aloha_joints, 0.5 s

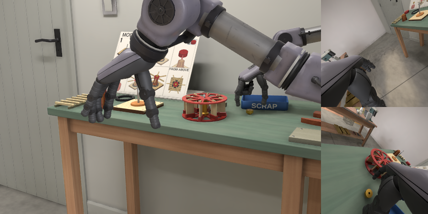R joints -24 41 107 47 -43 -16, 357 -418 865, 0 0 -100, 93 37 0, 49, tips 15 3 124, 24 90 126, 5 43 74, -11 40 66, -27 38 59. L joints 0 2 120 7 -83 -6, 456 264 989, 0 0 -100, -99 15 0, 96, tips 15 12 123, 26 -106 124, 5 -106 125, -16 -106 122, -40 -102 103. Torso joints 741. Base. Camera 121 875 1190, 39 -89 -25, -92 -39 -3
[-0.006, 0.040, 2.103, 0.120, -1.452, -0.111, 1.00, 0.015, 0.012, 0.123, 0.026, -0.106, 0.124, 0.005, -0.106, 0.125, -0.016, -0.106, 0.122, -0.040, -0.102, 0.103, -0.427, 0.718, 1.864, 0.824, -0.743, -0.273, 0.51, 0.015, 0.003, 0.124, 0.024, 0.090, 0.126, 0.005, 0.043, 0.074, -0.011, 0.040, 0.066, -0.027, 0.038, 0.059, 0.741, 0.000, 0.000, 0.000]

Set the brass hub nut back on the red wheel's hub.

[-0.006, 0.040, 2.103, 0.120, -1.452, -0.111, 1.00, 0.015, 0.012, 0.123, 0.026, -0.106, 0.124, 0.005, -0.106, 0.125, -0.016, -0.106, 0.122, -0.040, -0.102, 0.103, -0.426, 0.718, 1.864, 0.823, -0.744, -0.272, 0.98, 0.015, -0.012, 0.123, 0.026, 0.106, 0.124, 0.005, 0.097, 0.126, -0.011, 0.040, 0.066, -0.027, 0.038, 0.059, 0.741, 0.000, 0.000, 0.000]
